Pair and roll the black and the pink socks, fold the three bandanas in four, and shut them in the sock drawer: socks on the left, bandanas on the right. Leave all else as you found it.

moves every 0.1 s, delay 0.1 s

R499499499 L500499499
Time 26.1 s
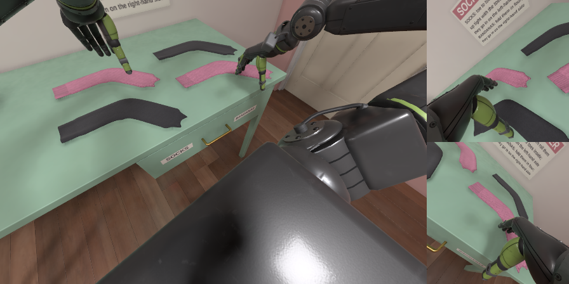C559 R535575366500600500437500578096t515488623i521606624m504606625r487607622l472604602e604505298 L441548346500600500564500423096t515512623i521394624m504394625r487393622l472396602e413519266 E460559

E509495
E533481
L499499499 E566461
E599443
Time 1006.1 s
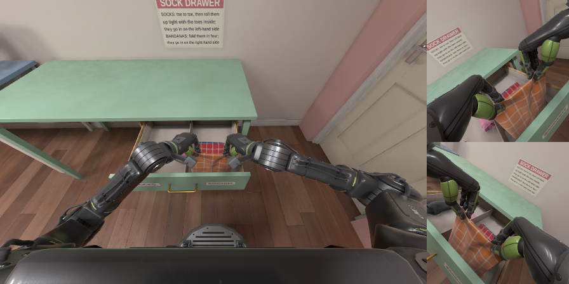C552 R516615331473595513469478592000t517537626i522550626m506552627r488543620l473548609e610588280 L486615330526596514471521407000t517463625i522450626m508449627r487453622l473451609e409611266 E500552

R499516514495500498500 L500515514495500501500
R500515515495500498500 L499515515494500501500
R499515515495500498500 L499515515494500502500
R499515515495500498500 L500514515495500502500
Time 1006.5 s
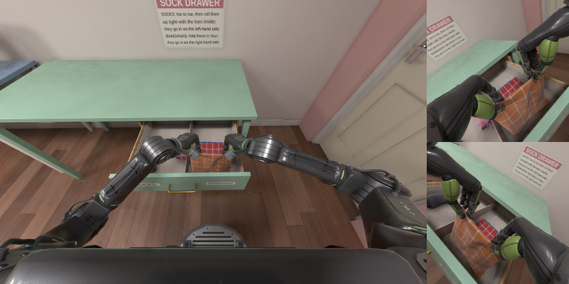C552 R516623336476597505468487594000t517537626i522550626m506552627r488543620l473548609e607588283 L486623336524597505470512405000t517463625i522450626m508449627r487453622l473451609e411610269 E500552

R500514515495500498500e492497511 L500514515496500502500
R500514515495499498500 L500515516496501502500
R499514516495499498500 L500515516495501502500
R499515516495500498500 L500514516495500502500
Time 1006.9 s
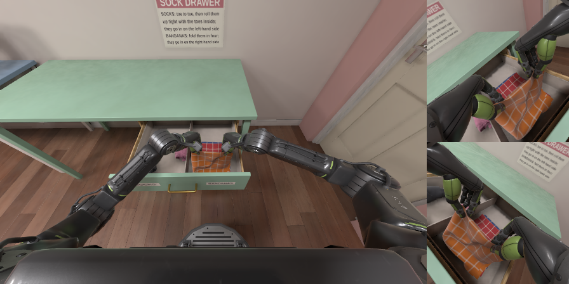C552 R516629343479598497467496594000t517537626i522550626m506552627r488543620l473548609e603588287 L486629343521598498469504405000t517463625i522450626m508449627r487453622l473451609e414610274 E500552

R500514516496500498500 L500514515495500502500
R500514515496499498500 L500514516495500502500
R499514516496499498500 L499514516496501502500
R499514517496500497500 L499513516496501501500
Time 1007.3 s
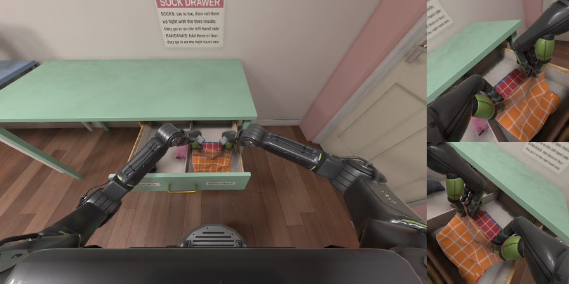C552 R516635349482598491467503594000t517537626i522550626m506552627r488543620l473548609e598588291 L486636349518598490469496405000t517463625i522449626m508449627r487453622l473451609e418608279 E500552

R499514516496500497500 L500513516496500501500
R499514516496499498500 L500514517496500502500
R500513517496499498500 L500513517496501502500
R500513517496499498500 L500513517496501502500
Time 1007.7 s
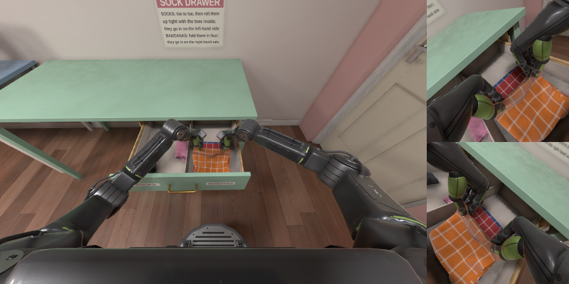C552 R516643357486597483466512593000t517537626i522550626m506552627r488543620l473548609e591588295 L486643357515597483468488406000t517463625i522449626m508449627r487453622l473451609e423606284 E500552

R499513516496500498500 L500513516496500502500
R499513516497500498500 L499513516497500502500
R500513517497500499500 L499513517497500502500
R500513517497500499500 L500513517497500501500
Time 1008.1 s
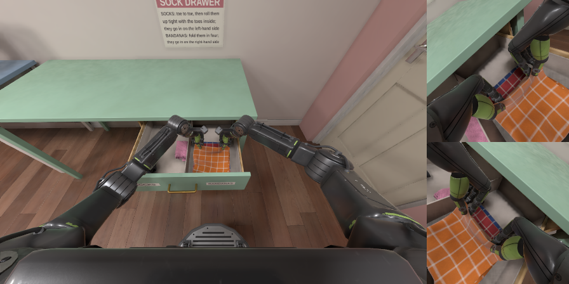C552 R516649364488597477466518592000t517537626i522550626m506552627r488543620l473548609e583588300 L486649363512597477468482407000t517463625i522449626m509449627r487453622l473451609e429603290 E500552

R500512516497500498500 L500512517497500501500
R499509512 L499509513498500501500
R500505508499500499500 L500505508499500501500
R500502503
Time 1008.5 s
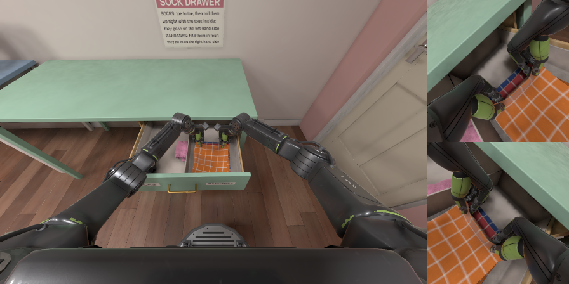C552 R516655371490595471466524591000t517537626i522550626m506552627r488543620l473548609e573588303 L486655371510595472468476408000t517463625i522449626m509449627r487453622l473451609e436599296 E500552

hold
hold
hold
hold
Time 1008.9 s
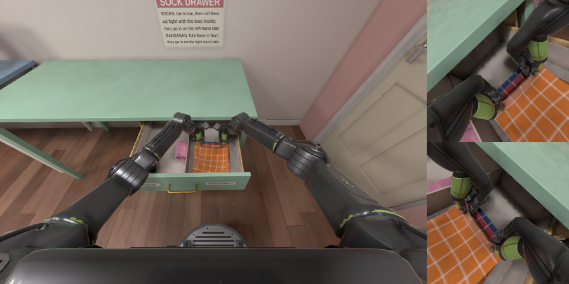C552 R516656373491595471466524591000t517537626i522550626m506552627r488543620l473548609e572587303 L486656372510595471468476408000t517463625i522449626m509449627r487453622l473451609e437599297 E500552

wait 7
R500499500501500500500 L500499500
R499499501502500501500t502534484i497482491m499489493r500501500l500502500 L500500501502500499500t502470486i497518492m496511494r500498500l499498500
R499500501503500501500t500518493i498494497m498497496r499508501l498506500 L501500501503499499500t500484494i499507496m496503496r500494500l500495500
R498500501503501501500t499505498i499502499m498502498r499511502l499507500 L501500501503499499500t499498499i499496499m497496498r500490500l500491500
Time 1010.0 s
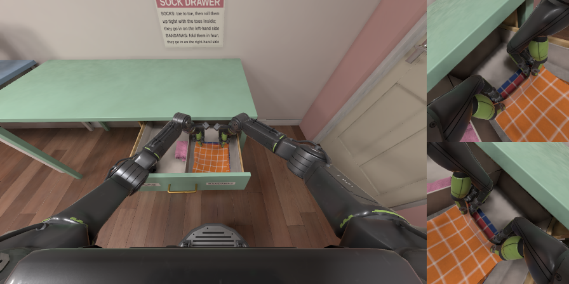C552 R516656373490596472466523591000t517537626i522551626m506552627r488543620l473549609e572588303 L486656373510596472468477408000t517463625i522449626m507449627r487453622l473451609e437599297 E500552

R498500502504501502500t499495499i500511500m498509498r499515502l500512500 L502500502504499498500t499505500i499491499m500491498l499489500
R498500502504501502500t499497499i500506499m499505499r500508501l500506500 L502501502505499498500t499503500i498494499m500494499r500493500l500495500
R498500502505501502500t499489499i500511499m499510499r500508500l502507500 L501501502505499498500t499509500i499489499m500490499r500491500l500494500
R498500502506501502500t499494500i500505500m500505500r500506500l500506500 L501500503505499498500t500506500i500494500m500494500l500493500
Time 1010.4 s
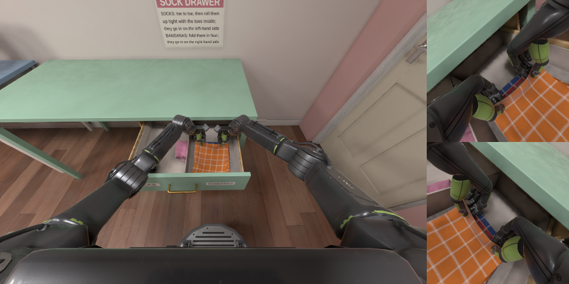C552 R515657374488597478467517593008t515536624i521559626m504559625r487558622l472560609e573589302 L487657374513597478469483407009t515465624i521441625m504441625r487443621l472441609e437600295 E500552

R499500503507501502500t500493500i500506500m500506500r500508500l500508500e505502497 L501500503507499498500t500506500i500495500m500495500r500493500l500493500
R499499503509501503500t500495500i500504500m500505500r500508500l500508500 L501500502509499497500t500505500i500496501m500496501r500494500l500492500
R500499503510501504500t500496500 L500499503510499497500
R500500503510501504500i500502500l500503500 L500499504511499497500l500496500
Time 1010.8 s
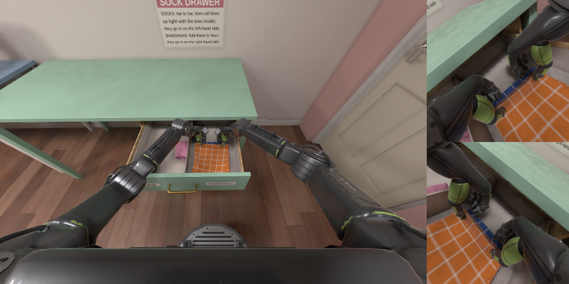C552 R514657377484598489467506594023t515528624i521566625m504566625r487566622l472568609e575590300 L487657376517598489470494405022t515472624i521434625m504434625r487434621l472433609e435603292 E500552

R500499507511501504500 L499499507511499497500m500499500
R500497509510500504500 L499498509510500497500
R500493506508500503500 L499493507508500497500
R501489502506500501500 L499489501506500498500
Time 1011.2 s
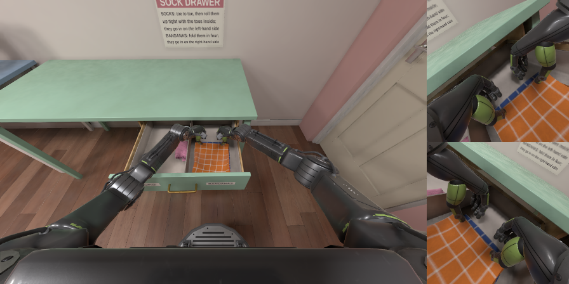C552 R514657380479598502468491594027t515526624i521568625m504568625r487569622l473571609e578594298 L487657380521598502471509405027t515474624i521432626m504432626r487431621l472430609e433606289 E500552

R501486498504500501500 L500486497504500499500
R501485495502500501500t500499500 L500485495502500499500
R500485493 L499485493
R500486492i500501500l500501500 L499486492t500501500m500499500l500499500e491499498
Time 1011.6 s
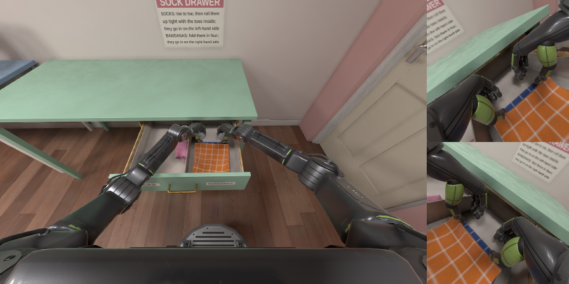C552 R514652381477597510469483593027t515526624i521568625m504568625r487569622l473571609e581594296 L487652380524597510471517406027t515474624i521432626m504432625r487431621l472429609e431607286 E500552

R501486492 L500486492
R502486491m500501500r500501500 L499486492i500499500r500499500
R501486491 L500486490
R501487491t500499500i500501500 L499486490t500501500m500499500
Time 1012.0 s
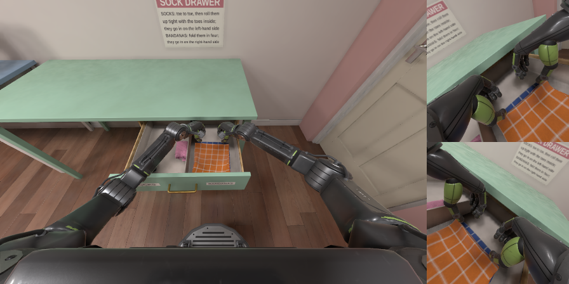C552 R514646377476597510469483593028t515525624i521569625m504568625r487569622l473571609e585594294 L487646377524597510471517406028t515475624i521432626m504431625r487431621l472429609e427607285 E500552

R501486491 L499486491
R501486491l500501500e509495499 L499487491i500499500l500499500
R501487491e508494499 L499487491r501499500
R500486491m500501500r500501500 L499486491
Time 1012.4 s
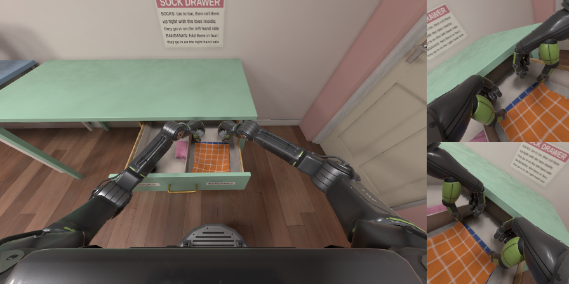C552 R515640374477597510469483593030t514524624i521569625m504569625r487570622l473572609e589592293 L486640373524597510471517406030t515476624i521431626m504430626r487430621l472429609e425608283 E500552

R501486491 L499486492r500499500
R501487491 L500487492
R501490493 L500489493
R501493496 L499493495
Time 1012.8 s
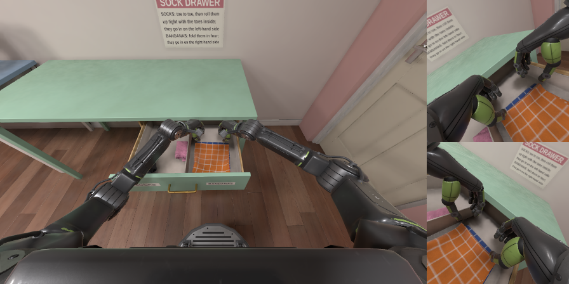C552 R515635370476597510469483593030t514524624i521570625m504570625r487571622l473572609e592591292 L486635370524597511471517406030t515476624i521430626m504430626r487429622l472428609e422608282 E500552

R500496498
L500498498
hold
L500499499
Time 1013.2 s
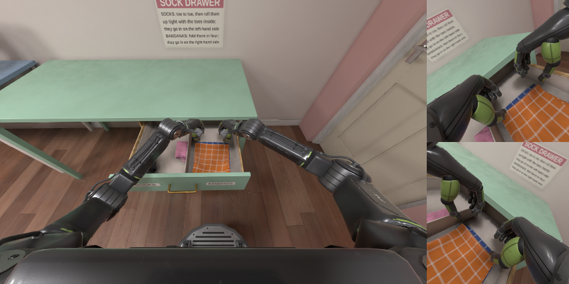C552 R515634369477597510469483593031t514524624i521570625m504570625r487571622l473572609e593591292 L486634369524597510471517406030t515476624i521430626m504430626r487429622l472428609e422608282 E500552

R500497498t501498500i500501500m500501500r500501500l500501500 L500499499r500501500
R501493496501500500500 L498494496501501501500
R503487494t500497500i500503500m500503500r500503500l500503500 L496487492502501501500i500502500m500501500r500502500l500501500
R506479489502499500500 L493479487502501501500t501495499i500504499m500502499
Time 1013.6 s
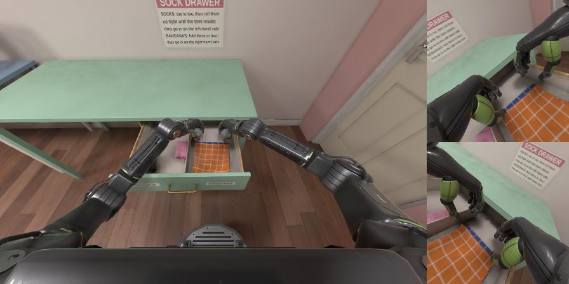C552 R516633369476597511468482593032t515523624i521570625m504571625r487571622l473573609e594591292 L486633368523597511470517406030t515476624i521430626m504430626r487430621l472428609e421608282 E500552

R508472486503499500500t500496500i500504500m500504500r500504500l500504500 L490473482503502501500t500497500i500503500m500503500r500503500l500503500
R512471484503499499500i500503500 L485474479503502502500t501493499i500504499m500502499r500502500
R515473484503499499500t500495500i500505500m500504500r500504500l500504500 L481479476503501503500t500498501i500502500m500503500r500503500l500504500
R518478486503500499500l500503500 L477486475502499503500t501494499i500504499
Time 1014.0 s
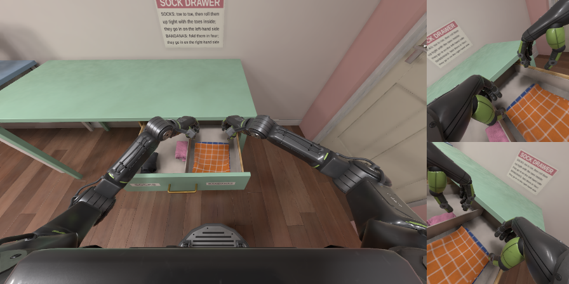C552 R520621363477596515467478592041t515519624i521575625m504575625r487576622l473577609e600588289 L480622360521597515468521408022t515471624i521435625m504433625r487433621l472431609e414606279 E500552

R520482487504500499500t500495500i500505500m500504500r500504500l500505500 L474492475502498502500t500499501i500502501m500504501r500503500l500503500
R521483487504500499500i500503500e522488487 L474495475502498502500t500493498i500504499m500501499
R521483487504500499500t500495500i500504500m500505500r500504500l500504500 L474495474501499502500t499500501i500502501m500504500r500503500l500503500
R521483488504500500500 L473495474501499502500t500494498i500504499m500502499
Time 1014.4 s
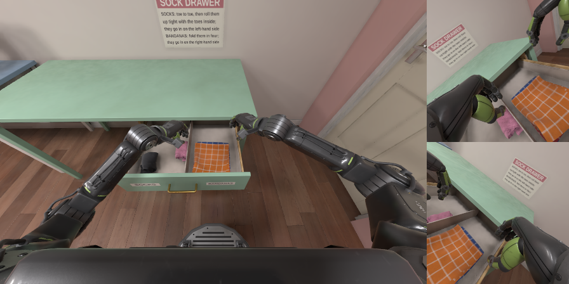C552 R528614358478596520467474591050t515515624i521579625m504579625r487579622l473582609e610583284 L470619351518597519469523408016t516468624i521437625m504436625r487436621l472434609e404605269 E500552

R520485488503500500500i500503500r500503500l500503500 L474495475502498503500t500501501i500501501m500503501r500503500l500503500
R516488491502500499500 L481496480t500495499i500503499m500501500
R511492494502500499500 L488497487t500504501i500499500m500499500r500501500
R505495497 L493499494500500501500t500502501m500501500
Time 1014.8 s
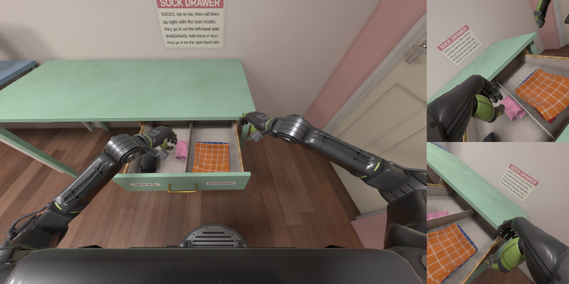C552 R537607354479595525467469589056t515511624i521583625m503582625r487583622l473586609e618578278 L459617341514597521471525408009t515464623i521441625m504439625r487439621l472437609e393601259 E500552

L498499498
R500499499
hold
B499500500
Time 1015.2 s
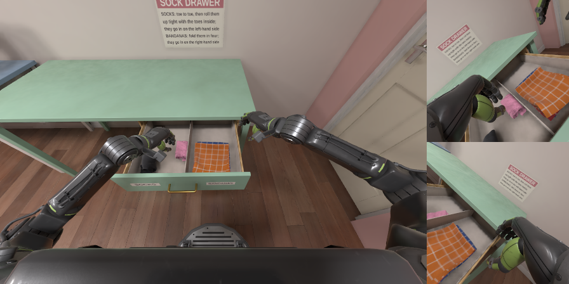C552 R538606353479594526467469589056t515511624i521583625m503582625r487583622l473586609e619577276 L458616340513597521470524408012t515467624i521439625m504440625r487439621l472437609e392600257 E500552

R500499499 B490500500
L500499499 B475500500
B462499500
B457499500
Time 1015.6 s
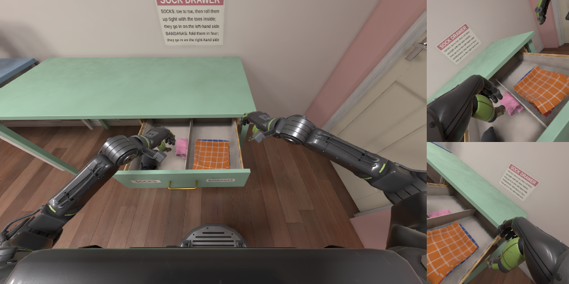C553 R538607352479595525467469589056t515511624i521583625m503582625r487583622l473586609e619577276 L458617339513597521470524408012t515467624i521439625m504440625r487439621l472437609e391600256 E500552

B462499500
B475500500
hold
hold
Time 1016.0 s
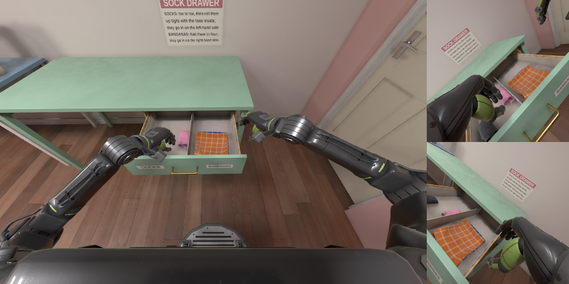C552 R538605354479594526467468589056t515511624i521583625m503582625r487583622l473586609e619578280 L458616341513597522470525408012t515467624i521439625m504440625r487439621l472437609e391601261 E500552

hold
hold
hold
hold
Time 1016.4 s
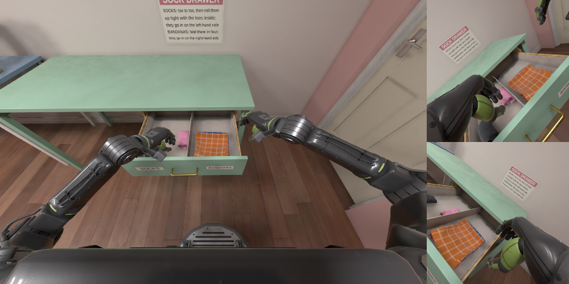C552 R538607353479595525467469589056t515511624i521583625m503582625r487583622l473586609e619577275 L458617340513597521470524408012t515467624i521439625m504440625r487439621l472437609e392600256 E500552

hold
hold
hold
hold
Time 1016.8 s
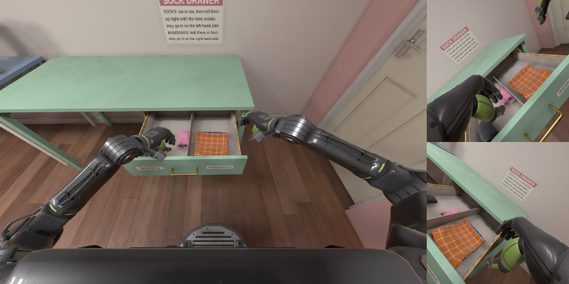C552 R538606353479595525467469589056t515511624i521583625m503582625r487583622l473586609e619577276 L458617340513597521470524408012t515467624i521439625m504440625r487439621l472437609e392600257 E500552

L497499495i500501500
L493500489501499501500t500499500i500499500r500501500l501501500
L487502483501497501500t500495499i500501500m500501500
L483503478502497501500t500498500i500502500m500502500r500502500l500502500
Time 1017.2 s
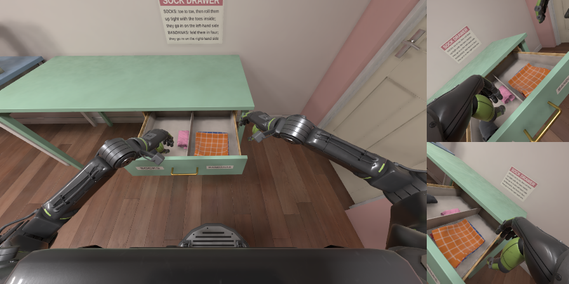C552 R538606353479594526467469589056t515511624i521583625m503582625r487583622l473586609e619577276 L455617337512597522471525407012t515466624i521439625m504440625r487439621l472438609e390600255 E500552

L480503476502497501500t500494498
L481503476502497501500t500500501i500503500m500502500r500502500l500502500
L482507476502496501500t500496499i500501500
L484511477502496502500t500503501i500499500m500501500
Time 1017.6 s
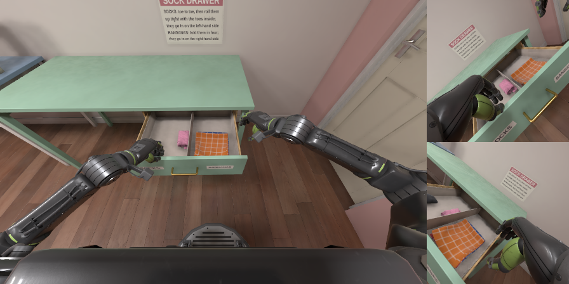C552 R538606353479594526467469589056t515511624i521583625m503582625r487583622l473586609e619577276 L447619328510596526476527407005t515462624i521442625m504442625r487441622l472440609e383594242 E500552

L487517480502496501500t500501500i501500500
L490522483502496501500i500501500
L492526486503496501500t500501500
L494528489503496500500
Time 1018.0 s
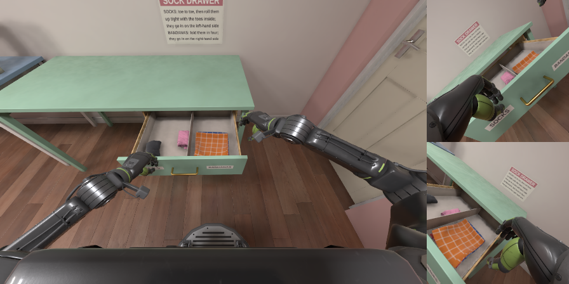C552 R538606353479594526467469589056t515511624i521583625m503582625r487583622l473586609e619577276 L442626320507596529480529406006t515463624i521442625m504443625r487442621l473440609e382591227 E500552

L495529493503496500500
L495530498503496500500
L496530503503495500500
L497528506503495500500
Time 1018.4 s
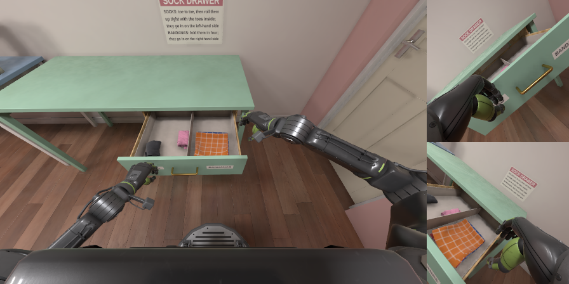C552 R538606353479594526467469589056t515511624i521583625m503582625r487583622l473586609e619577277 L439640318505594534487534407006t515464624i521443625m504443625r487442621l473440609e390597215 E500552

L499521506502497500500
L499513504502498500500
L499506502
hold
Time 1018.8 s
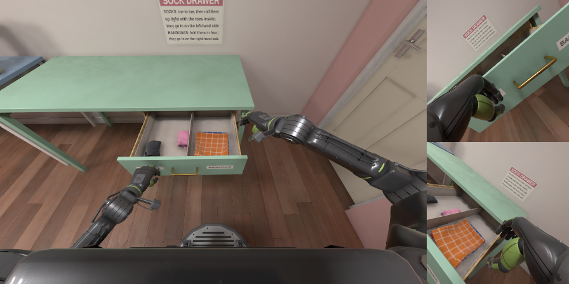C552 R538606353479594526467469589056t515511624i521583625m503582625r487583622l473586609e619577276 L438649320503593537491538408006t515464624i521443625m504443625r487442621l473440609e398604212 E500552

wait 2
L501500501
L500500503
L500499505
L500499507
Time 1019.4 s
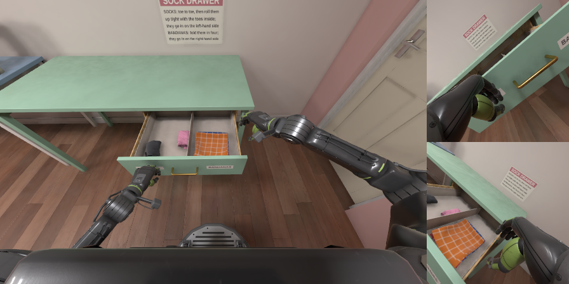C552 R538606353479594526467469589056t515511624i521583625m503582625r487583622l473586609e619577277 L438649321503593537491538408006t515464624i521443625m504443625r487442621l473440609e399605213 E500552

L500499508
L500499508
L500499508
L500500508
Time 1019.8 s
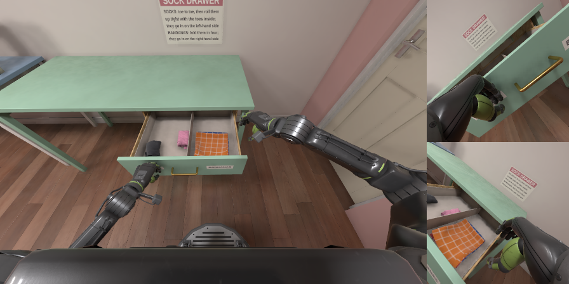C552 R538606353479594526467469589056t515511624i521583625m503582625r487583622l473586609e619577277 L438649324503593537491538408006t515464624i521443625m504443625r487442621l473440609e399606216 E500552

L500500507
L500500505m500497500
Lm500497501
hold
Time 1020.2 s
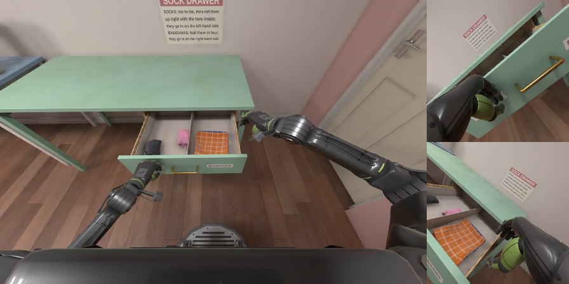C552 R538606353479594526467469589056t515511624i521583625m503582625r487583622l473586609e619577277 L438649327503593538491538408005t515464624i521443625m504444624r487442621l473440609e399607219 E500552

Lm500497501
Lm500497501
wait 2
L500500505m500497501
L500500509
L500499515
L500499519
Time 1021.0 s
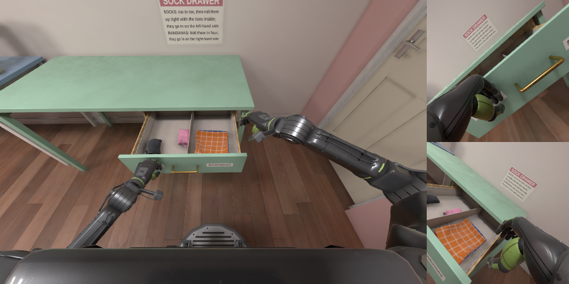C552 R538606353479594526467469589056t515511624i521583625m503582625r487583622l473586609e619578277 L438649328503592538491538408006t515464624i521443625m504443625r487442621l473440609e399608220 E500552

L500499522500500499500
L500499522
L499500522m499497500e498501522
L499500521e498501521
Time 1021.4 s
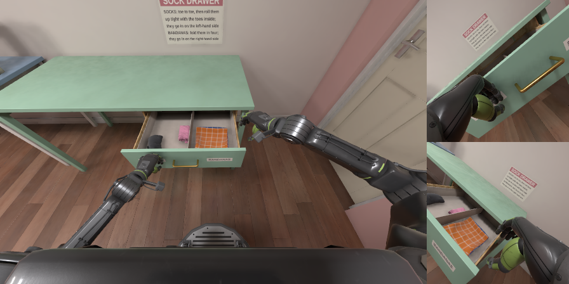C552 R538606353480594526467469589056t515511624i521583625m503582625r487583622l473586609e619577277 L438649336504592538492538408006t515464624i521443625m504443625r487442621l473440609e399610228 E500552

L499499521501500500500e500502520
L499499521m500497501e501502520
L499499522e502502520
L499499522
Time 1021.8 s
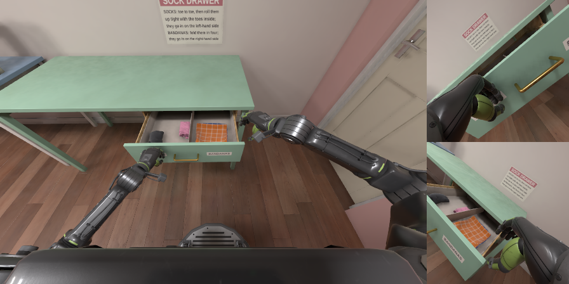C552 R538606353479594526467469589056t515511624i521583625m503582625r487583622l473586609e619577277 L438649344504592539492539408006t515464624i521443625m504443625r487442621l473440609e399610236 E500552

L499499522m500497501
L500499521
L500499521501500500500
L499499521
